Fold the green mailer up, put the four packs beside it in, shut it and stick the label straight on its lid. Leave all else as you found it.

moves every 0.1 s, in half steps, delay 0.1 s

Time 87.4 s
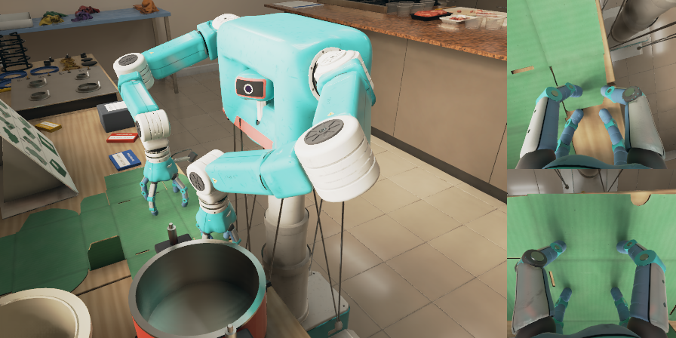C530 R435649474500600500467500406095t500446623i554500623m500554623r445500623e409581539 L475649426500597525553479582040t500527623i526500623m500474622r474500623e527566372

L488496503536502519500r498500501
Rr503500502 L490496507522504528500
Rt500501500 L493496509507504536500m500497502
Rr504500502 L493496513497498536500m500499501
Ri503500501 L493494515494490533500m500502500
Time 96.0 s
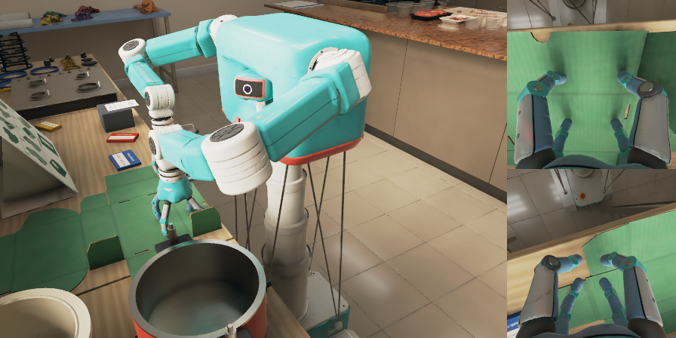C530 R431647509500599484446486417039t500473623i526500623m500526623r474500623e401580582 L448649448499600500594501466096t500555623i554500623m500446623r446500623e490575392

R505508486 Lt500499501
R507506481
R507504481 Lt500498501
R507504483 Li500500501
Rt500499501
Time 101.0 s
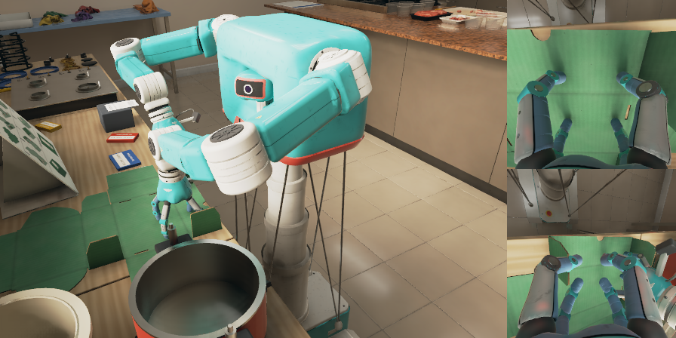C530 R446626483528590467469476408039t500473623i526500623m500526623r473500623e400573565 L448649448500600499594499466095t500554623i555500623m500446623r446500623e489575392

R498494500 Lt500497500
hold
hold
hold
Lt500498500
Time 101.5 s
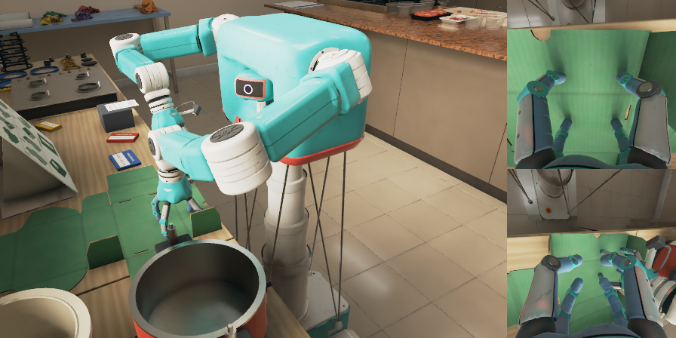C530 R445623484526590466468475409039t500473623i526500623m500526623r473500623e399571566 L448649448500600499594500466095t500554623i555500623m500446623r446500623e489575392

R498502498
hold
hold
R466498497504504504500 L500498500
R431498495507506508500e497480510 L492476495i504500500r501500501
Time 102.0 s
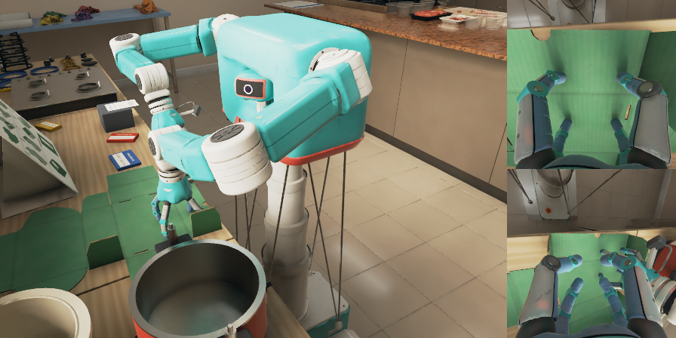C530 R444623484526591466468475409039t500473623i526500623m500526623r473500623e399571566 L448649448500600500594500466094t500553623i555500623m500446623r446500623e489575392

R411498495507508512500e497478512 L467464484t500501500i499500500
R408498497509508513500e498478504 L444466474500500502500i496500500r499500499
R402506499509506511500 L427480467500502500500t500502500
R400516502509504511500 L419490462500502500500
R404526505511496509500 L415496462
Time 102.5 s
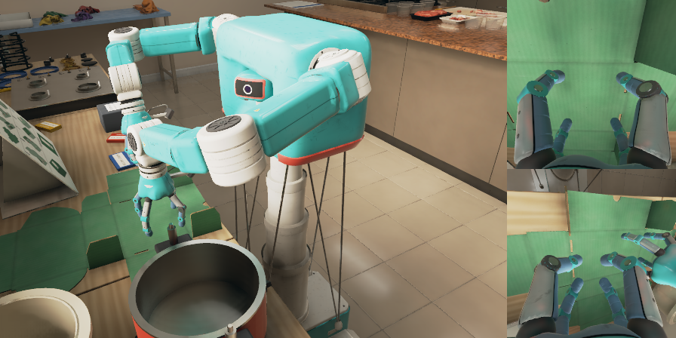C530 R421624483515595472465478409039t500473623i526500623m500526623r473500623e399567568 L437643442500600500594500466094t500553623i556500623m500446623r447500623e487571394

R408532509512486505500 L417496464500502502500
R411540511510482505500 L427504467
R415546512510482505500 L442516472
R421548514510482503500 L467528482
R429546511508484503500 L487532493
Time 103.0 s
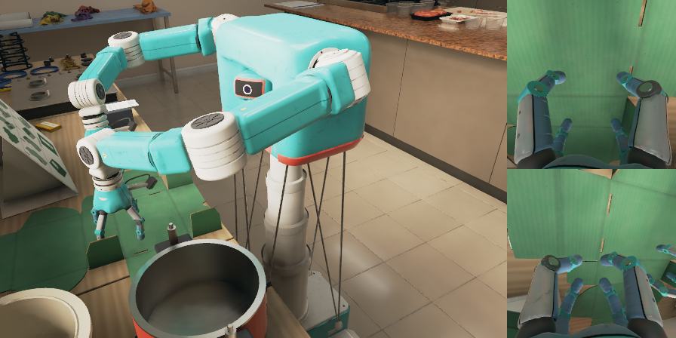C530 R395635486513598483476486404039t500473623i526500623m500526623r473500623e399570565 L416645433500600501593500464095t500554623i555500623m500446623r446500623e480574403

R450542508506488504500 L498530498
R474538504504494504500 L502526502
R488536499502498502500 L504524502
R494534494 L504524502500500500500i499500500
R501522488
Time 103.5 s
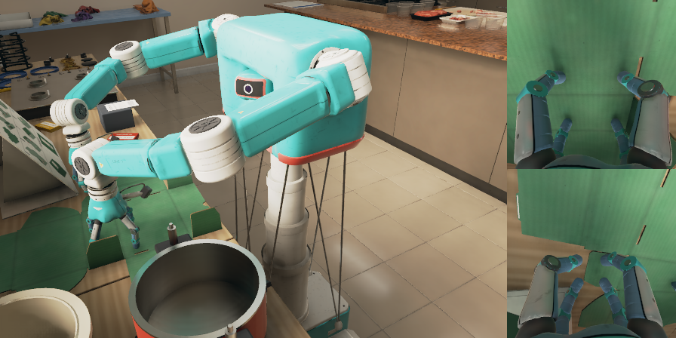C530 R383646488512599490485491401039t500473623i526500623m500526623r473500623e401577559 L414649432500600500593500464096t500555623i555500623m500446623r446500623e478577405

R507506485 Lr500500501
R509502481
R509502481e503496484 Lt500498501
R509502481
Rr501500501 Li499500501r501500501
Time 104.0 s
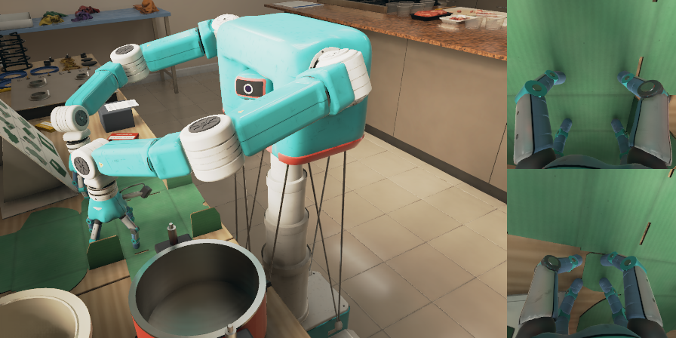C530 R384649486511599491485492401039t500473623i526500623m500526623r472500623e402577555 L414650432501600499593499464096t500555623i555500622m500446623r445500623e478577406

Rr503500501 Li499500502r502500501
Lt500497501
R507502487496496496500r504500500
R503502490485496487500r504500500
R499502492474496478500r505500500 Lr503500501
R500500494468496476500 L504524502t500496500
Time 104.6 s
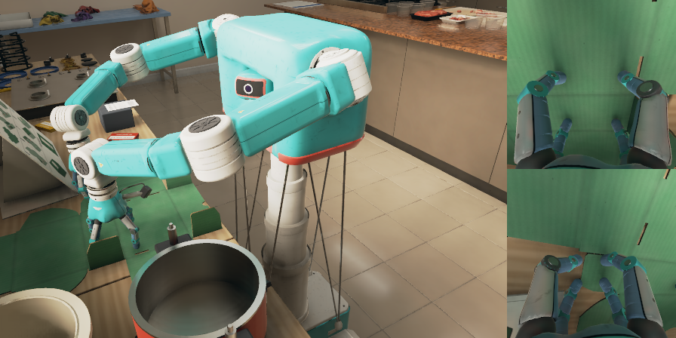C530 R384648485514598487484490402039t500473623i526500623m500526623r471500623e402578556 L414649432501600500593499464097t500556623i554500623m500446623r444500623e478577406

R504498494464496481500r505500501
R508498493466496499500 Lr504500501
R509498491469498516500
R511496487476504524500 Lt500496501
R511496485480510526500t500498501 Li500500501r505500501
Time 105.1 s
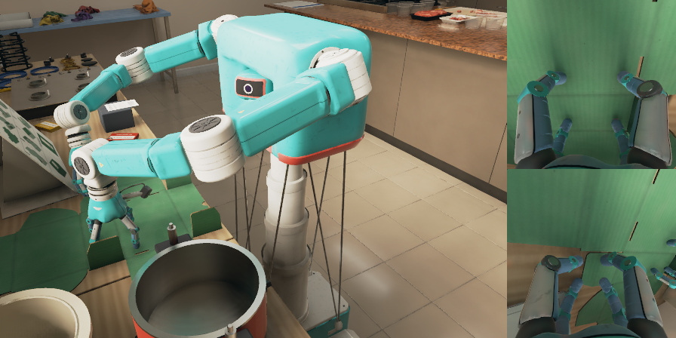C530 R383647486518591462485464408038t500475622i526500623m500526623r471500625e401583571 L414649432500600500594500465096t500555623i554500623m500446623r444500623e478577405

R511496483484518521500r507500498 Lt500495501
R511496481485526515500r508500497 Li501500501
R511498481491532509500t500497501r509500497e501500508 Lr506500501
R508498479494534502500r509500497e499500492
R506500479496536498500r509500497
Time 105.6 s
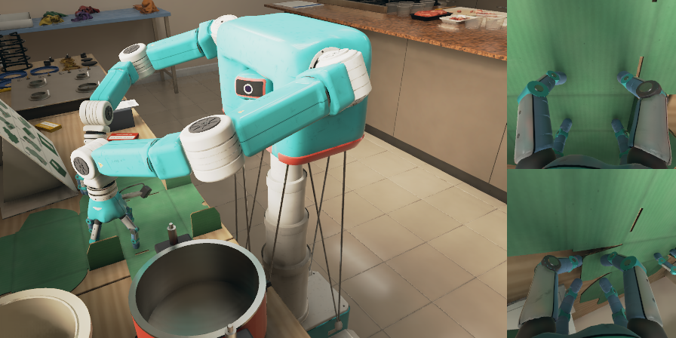C530 R384647484491587451474450417039t500474623i526500623m500526623r471500624e401582579 L414649432501600500594499465096t500555623i554500623m500446623r444500623e478577406

R507502481498538496500t500499501r509500497 Lr507500501
R507502481498538494500
R507500483498536494500t500500501
R505498484499534488500 Lt500494500i502500501
R501494486499532482500r504500499 Lr508500501
